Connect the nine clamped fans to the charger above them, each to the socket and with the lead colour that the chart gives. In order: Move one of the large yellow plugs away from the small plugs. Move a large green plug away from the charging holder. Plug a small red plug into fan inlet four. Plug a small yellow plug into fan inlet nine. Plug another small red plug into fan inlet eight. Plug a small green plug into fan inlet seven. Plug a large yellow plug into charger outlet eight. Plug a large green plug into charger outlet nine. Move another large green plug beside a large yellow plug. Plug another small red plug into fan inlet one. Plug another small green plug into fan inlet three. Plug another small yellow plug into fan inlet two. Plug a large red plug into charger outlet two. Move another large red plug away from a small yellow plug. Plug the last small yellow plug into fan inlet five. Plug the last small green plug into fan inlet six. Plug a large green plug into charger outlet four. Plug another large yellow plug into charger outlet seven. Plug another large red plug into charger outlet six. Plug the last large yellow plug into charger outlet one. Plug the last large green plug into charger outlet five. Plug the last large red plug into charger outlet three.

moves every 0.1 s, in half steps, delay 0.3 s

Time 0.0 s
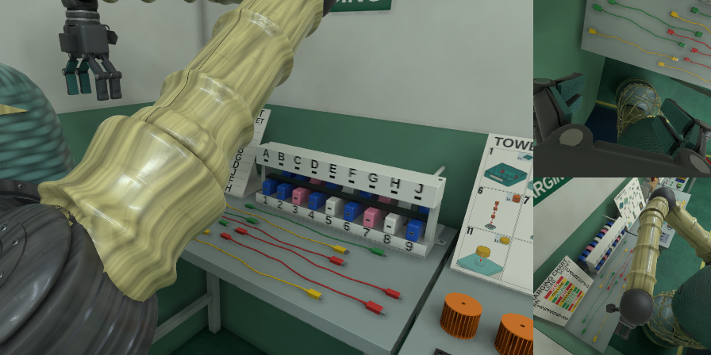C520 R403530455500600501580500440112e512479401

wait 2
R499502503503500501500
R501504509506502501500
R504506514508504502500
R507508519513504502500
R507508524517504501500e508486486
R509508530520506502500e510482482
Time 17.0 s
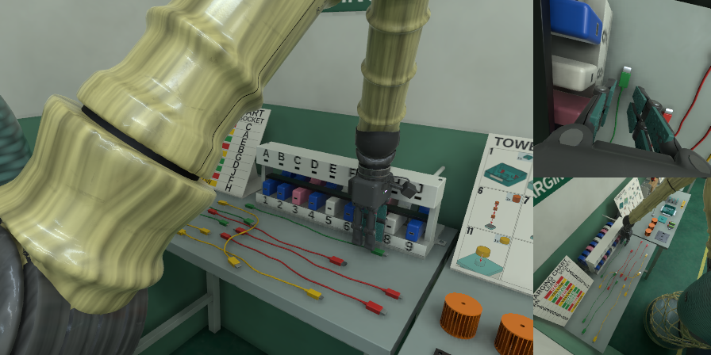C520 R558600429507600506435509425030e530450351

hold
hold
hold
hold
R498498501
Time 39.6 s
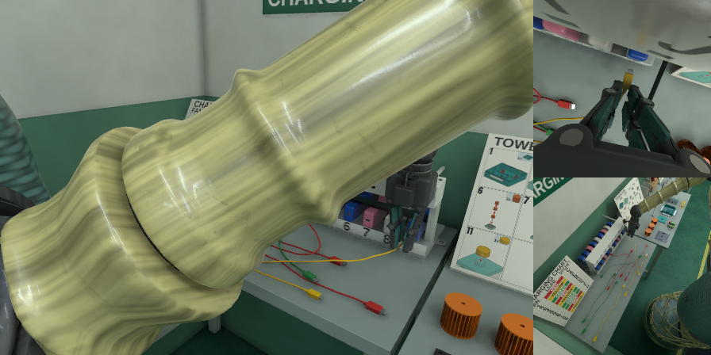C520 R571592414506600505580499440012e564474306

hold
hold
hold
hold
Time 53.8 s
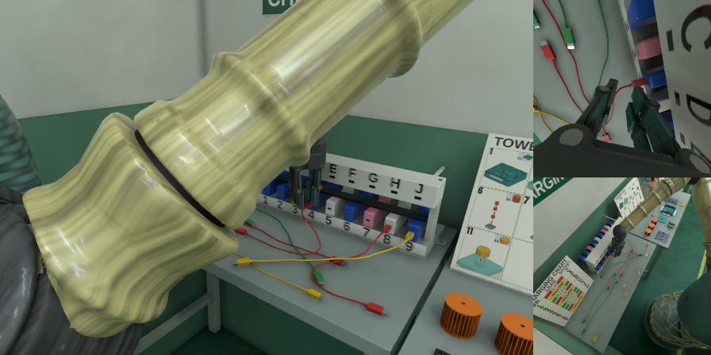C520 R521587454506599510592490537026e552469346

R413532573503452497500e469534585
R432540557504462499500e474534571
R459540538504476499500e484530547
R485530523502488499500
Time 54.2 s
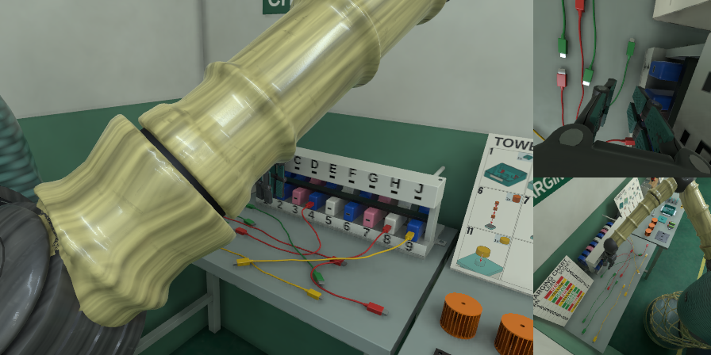C520 R499592473505599513565487575030e543476371

R500518511
R501508504503500501500
hold
hold
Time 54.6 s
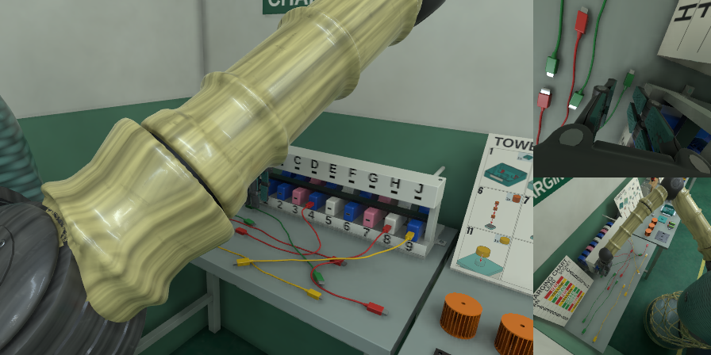C520 R493599478504599514555487582030e541481379

hold
hold
R503510503492508497489
R505518507486514493500
R501524508489512494500
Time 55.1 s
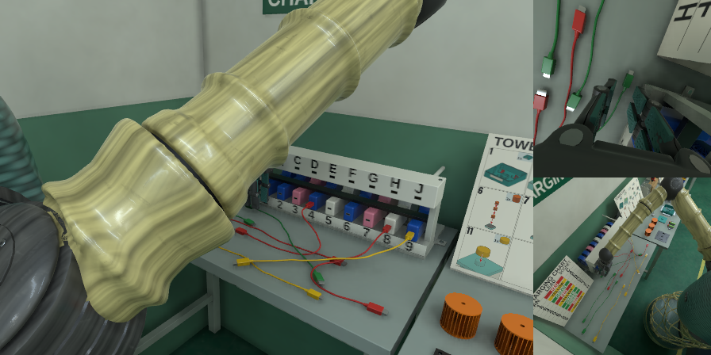C520 R493599479503599515555486582030e541481378

R501522502
R501516497
R499510498
R498504501
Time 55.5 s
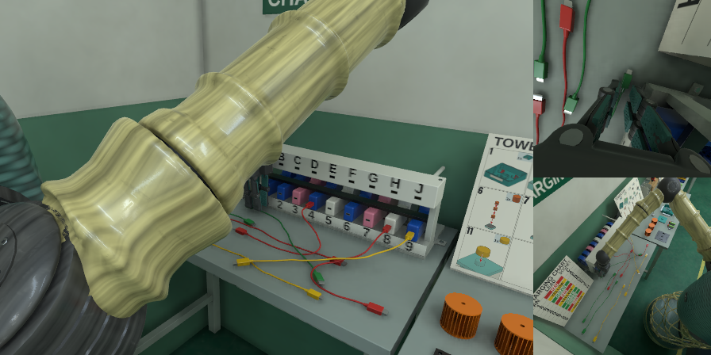C520 R494603480507599508561489579019e537482384

hold
hold
R498502494498500505497
R496500489494500511500
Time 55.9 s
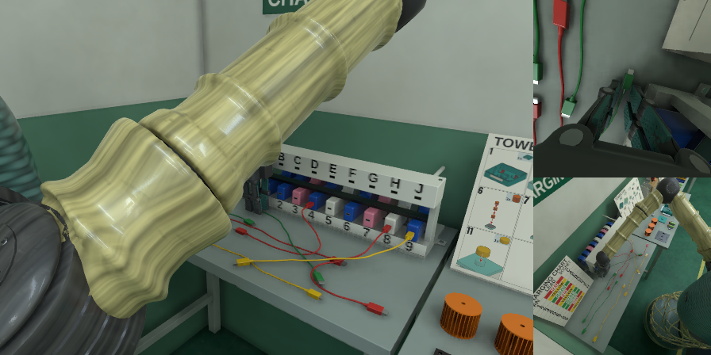C520 R494605479508599508561489578019e537483384

R495500487493500516500
R494498490496500517500
R495498493
R499498498500500504500
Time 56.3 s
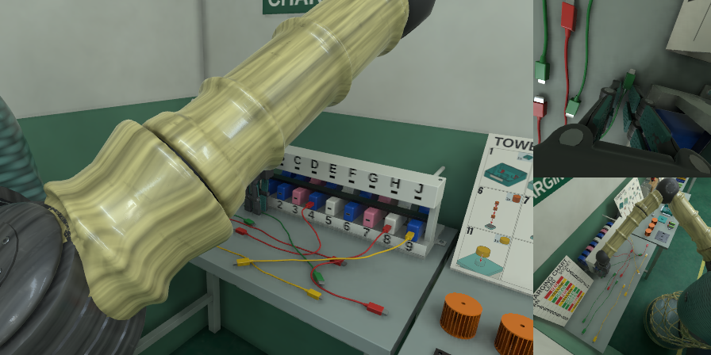C520 R494605478500600505562496579016e541486383

hold
R500500500500500500492
hold
hold
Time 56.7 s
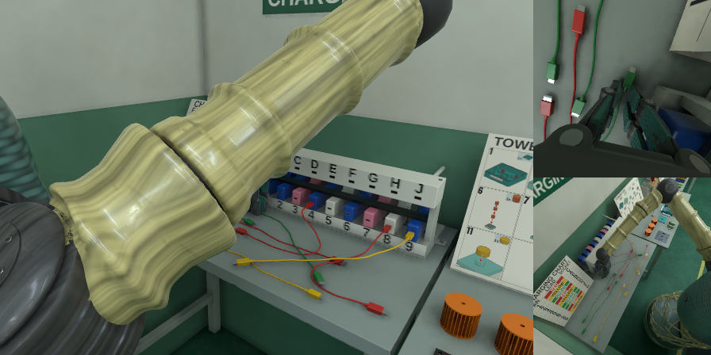C520 R493604477495600504562500579016e543488381

hold
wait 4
R496488495
R492472490500504500500e503486486
R494446485500514500500e502470473
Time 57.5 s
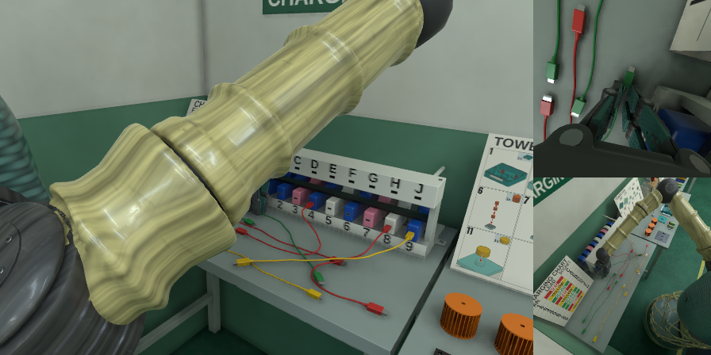C520 R493604477496600504562500579012e543488381

R504430479500528500500e499454460
R530432467500544500500e506448444
R557450454500556500500
R581472440501562502500
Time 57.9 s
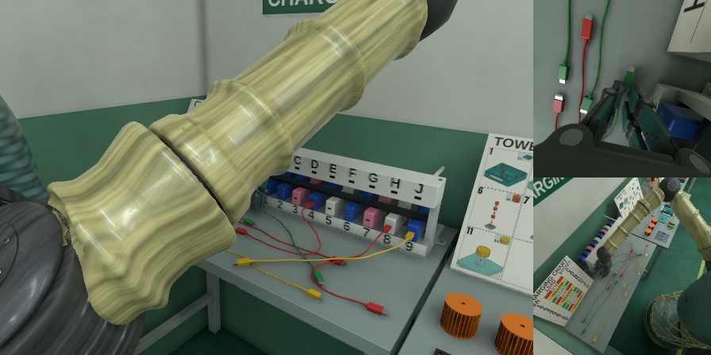C520 R492599475496600504565499576012e544484378

R591488427501564502500e524464415
R592494418500566500500e525466411
R589496415497564499500e517468413
R588498413497564499500e512468416
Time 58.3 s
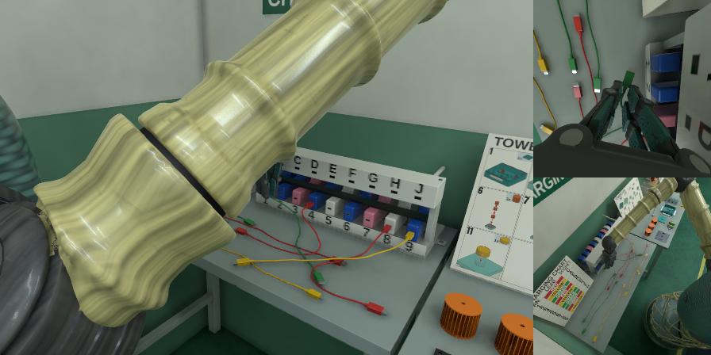C520 R506587463498600507592499540012e548471358

R588502413499566498500e508470417
R588502413499564498500e505472421
R586506418499562498500e501474426
R580508431499556498500e499480444
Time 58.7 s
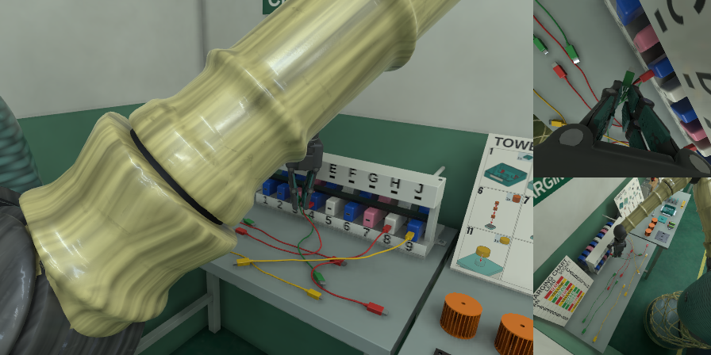C520 R523587447501600508600499498012e551467344

R573514450499548498500e499488464
R556520480497532499500
R541522505497516499500
R524516518499506498500
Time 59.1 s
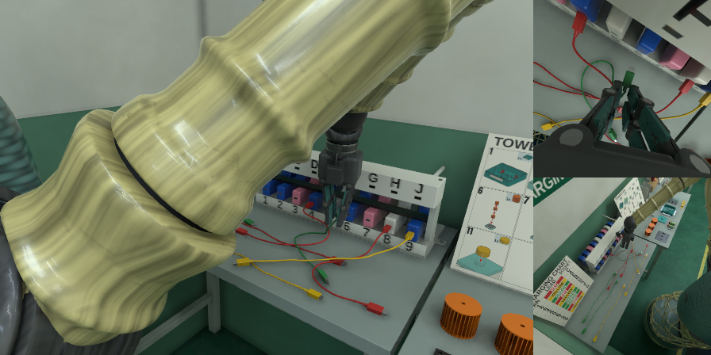C520 R543588428505600508587500450012e552461326

R512508515
R505502507
hold
hold
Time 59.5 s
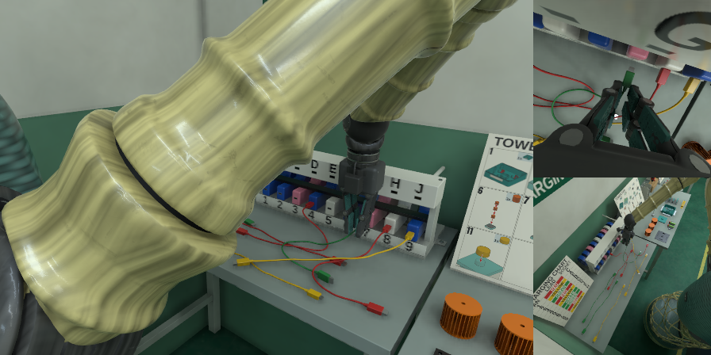C520 R551592428506600506580499440012e553463328

hold
hold
hold
hold
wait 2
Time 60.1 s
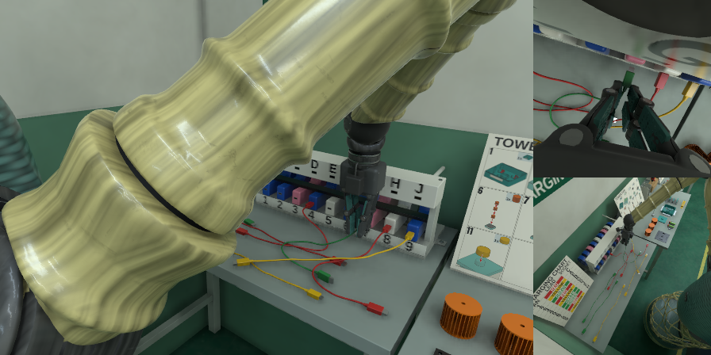C520 R551593429506600506580499440012e553463329

hold
R501498502
R502498506
R504498509500498500500
R504500511502498499500
R506500509
R508502510503500497500
R510502513505500496500
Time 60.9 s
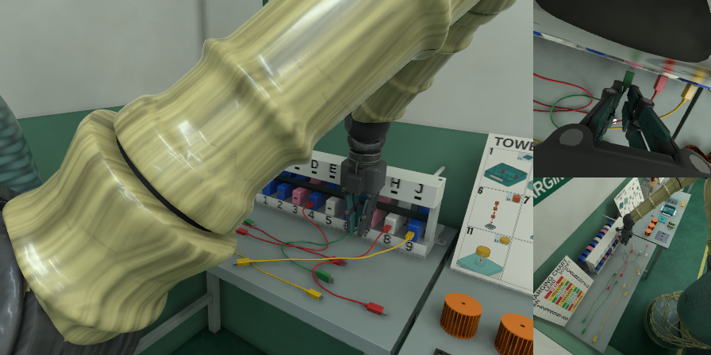C520 R552592430506600506580499441012e553463330

R510502515505502496500
R513500516e503504503
R512500515
R513502516
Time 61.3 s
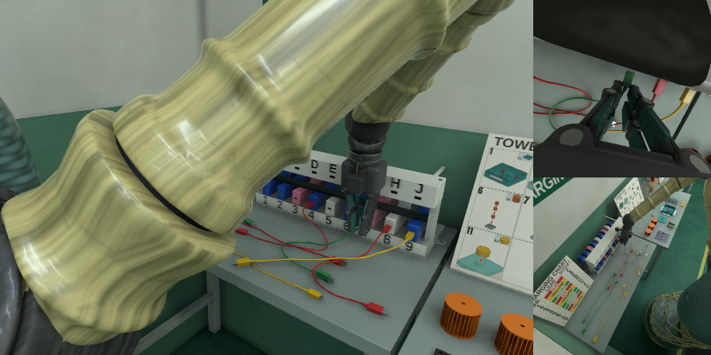C520 R553593432507599508581499441012e552463331

R500502500502500499500
hold
hold
hold
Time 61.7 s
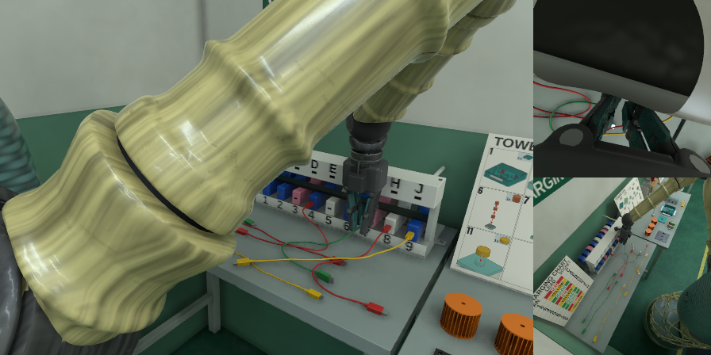C520 R554593433507599508580499440013e553464331

hold
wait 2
R497500499500500500500
hold
hold
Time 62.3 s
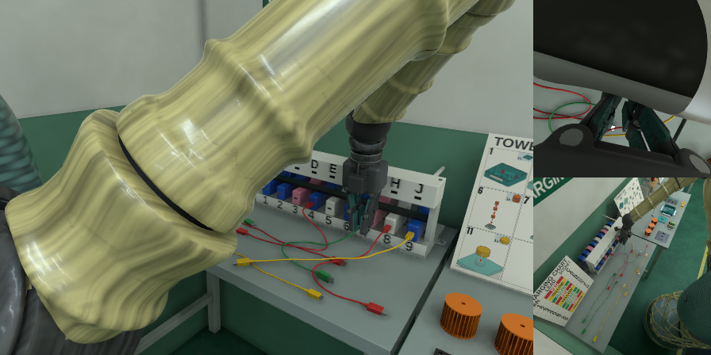C520 R554593433508599509580499440012e553464331

R497500497500500500511
hold
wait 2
R497494499
R495488493
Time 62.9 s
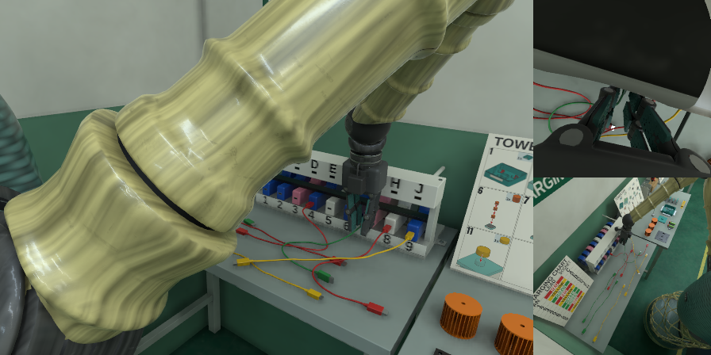C520 R554593432508599509580499440023e552463331

R486478486500494500500
R476472482500484500500
R466476479498470501500
R458488482496454501500e520516468
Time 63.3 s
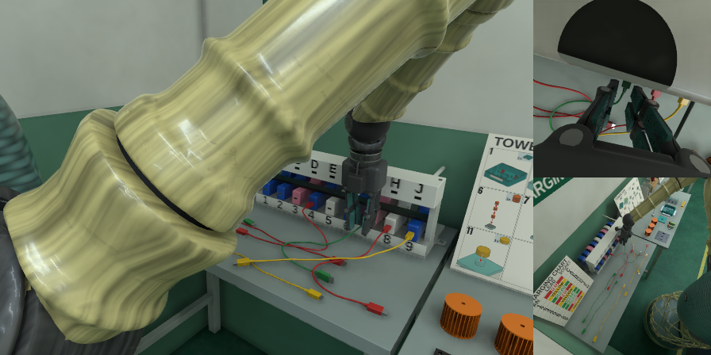C520 R553591431508599509581499441024e552462328

R453498484496442501500e528526474
R450504488496438501500e528528483
R445506487496436501503e524528490
R445506487496434500500e522528496
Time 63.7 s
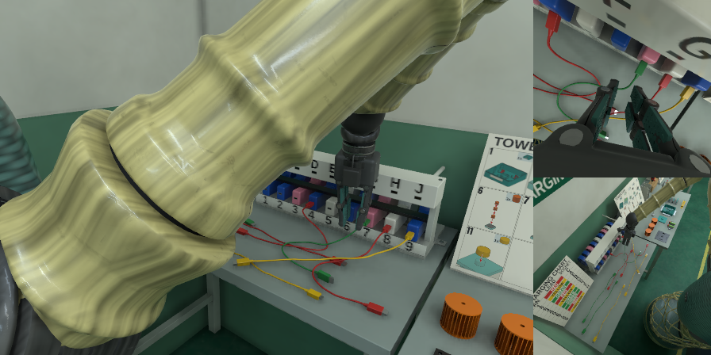C520 R545587427505599510594499465024e555464321

R445506487496434500500e519526499
R445508487496436500500e517522504
R444508488496436501500e514520507
R444506488497434499500e513518510
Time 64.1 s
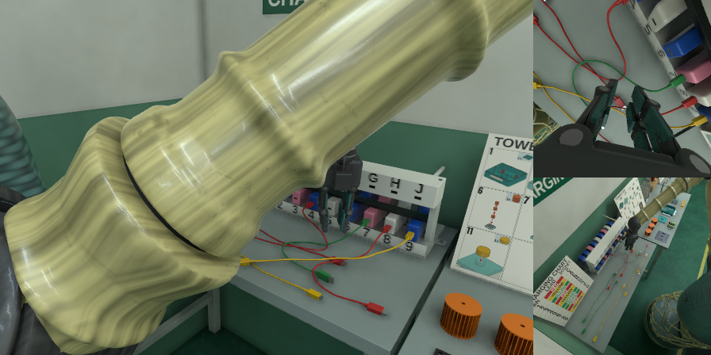C520 R535588425501600508600498507027e559468320

R445508487497434499500
R445508487497434499500
R443508486497436499503
R442506489497434497500e503510525
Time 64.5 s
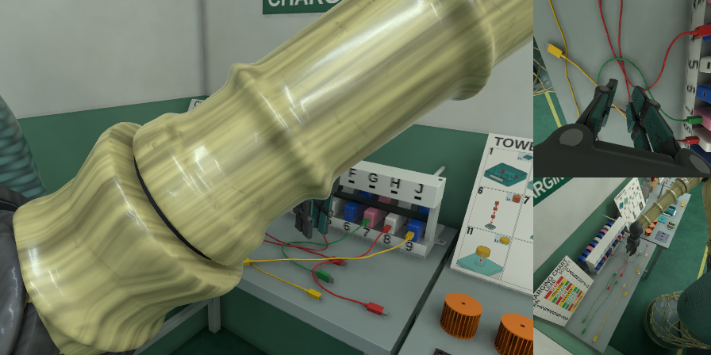C520 R523590422498600505584499553027e561472322

R444506488497436497500e504512526
R445508487497436499500
R445508485499436498500
R443508486501436497500
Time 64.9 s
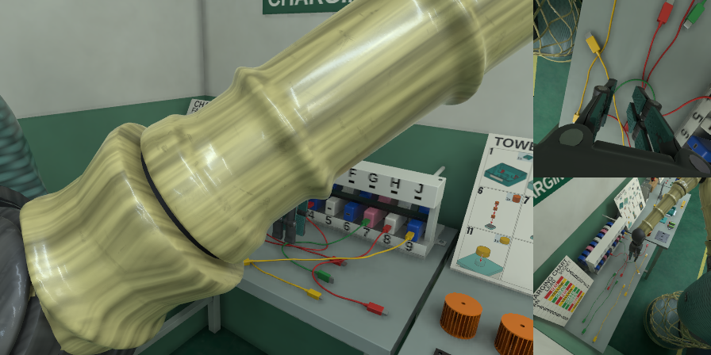C520 R511591420499600502549499587030e562474327

R450514488499444498500e497508531
R465526493499458498500e502516532
R478532494500474500500
R490528497500488500500
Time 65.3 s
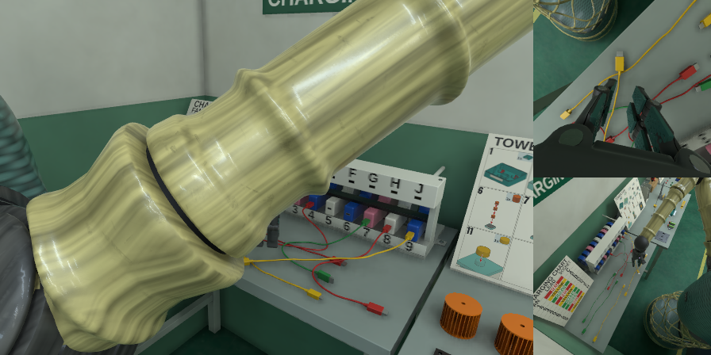C520 R499593417501600500502500600030e561475333

R497516499
hold
hold
hold
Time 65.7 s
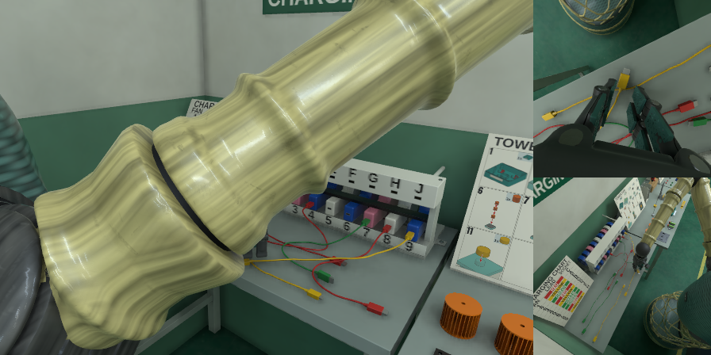C520 R494599416502600500480501598030e561477339

R498500501
hold
hold
hold
R500508496500504500497
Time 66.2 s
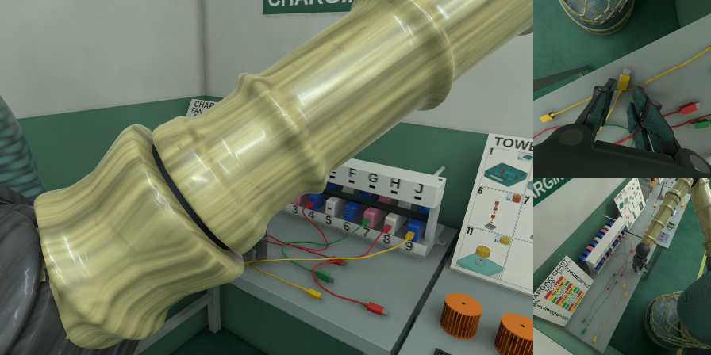C520 R494600416501600500480501598030e561478340

R501516491500506500500
R500520494
R499520498
R500516500
R500510500
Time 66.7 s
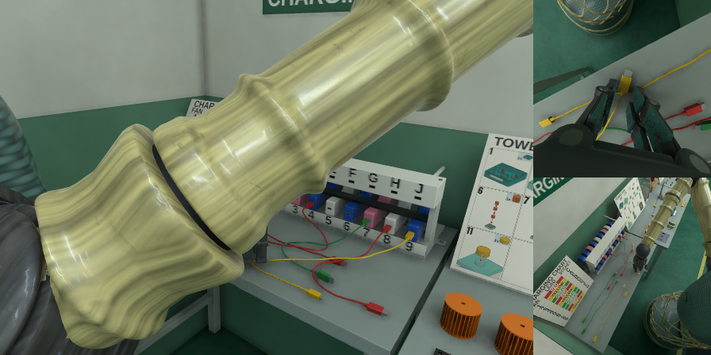C520 R494602415501600500483500598027e561478340

R500510500
hold
hold
R500504500500500500490
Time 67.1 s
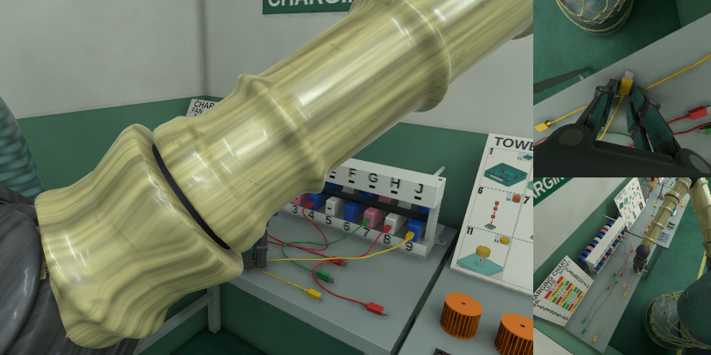C520 R494604415501600500483500598027e561479342

R500500500500500500490
R500500500500500500490
R499500498500500500492
hold
R500500500
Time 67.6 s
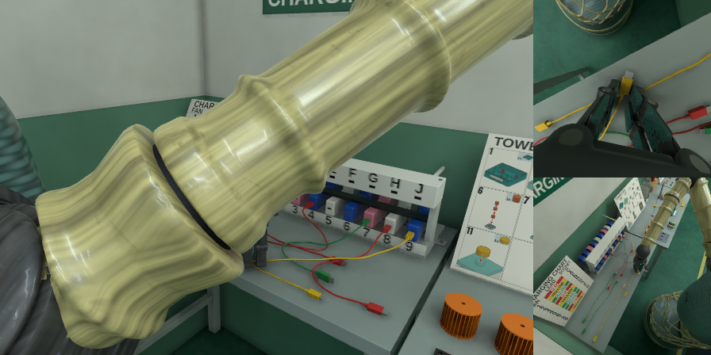C520 R494604415501600500483500599017e561479341

hold
hold
R501494504
R506490509
R515488522e506508498
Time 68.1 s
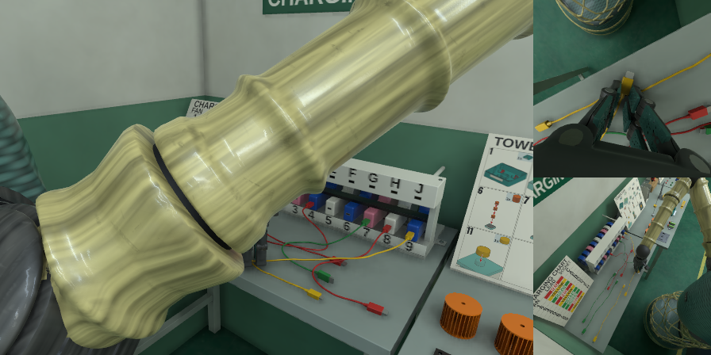C520 R494604414501600500483500599015e561478341

R525492535
R529502540
R523510536
R513512523
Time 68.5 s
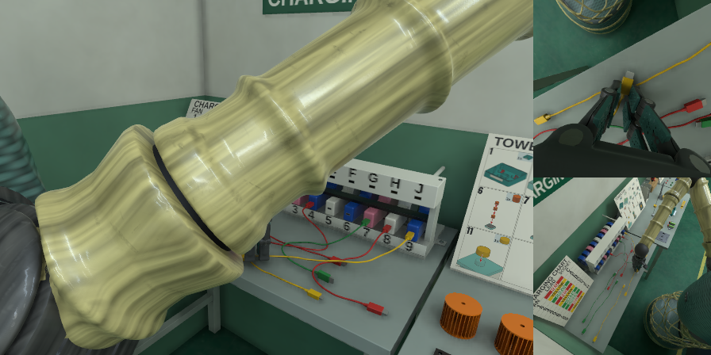C520 R496602418501600500483500599015e561479341

R506512510
hold
R501504502
hold
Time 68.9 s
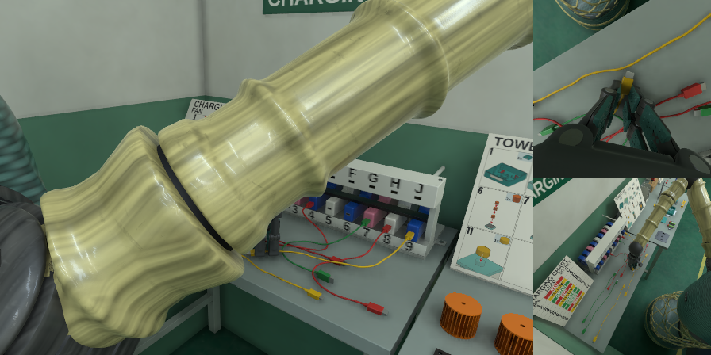C520 R501604424501600500483501599015e561481343

hold
hold
R501506502501500497510
R501508502500502496506
